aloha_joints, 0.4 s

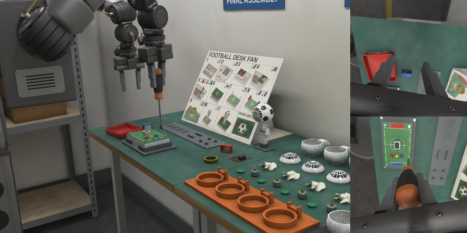R joints 133 -6 -127 114 -36 24 -87, 417 -3 215, 1 1 -100, 91 41 1, 29. L joints 114 47 -119 131 -71 5 80, 412 310 152, 0 0 -100, 100 0 0, 48. Torso joints 726. Base. Camera -32 -1339 469, 34 91 -25, 93 -37 -6
[1.984, 0.823, -2.077, 2.278, -1.243, 0.085, 1.402, 0.44, 2.313, -0.112, -2.211, 1.983, -0.636, 0.413, -1.514, 0.26, 0.726, 0.000, 0.000, 0.000]

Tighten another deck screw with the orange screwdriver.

[1.985, 0.825, -2.077, 2.279, -1.244, 0.086, 1.401, 0.44, 2.322, -0.075, -2.274, 2.020, -0.597, 0.402, -2.512, 0.19, 0.726, 0.000, 0.000, 0.000]
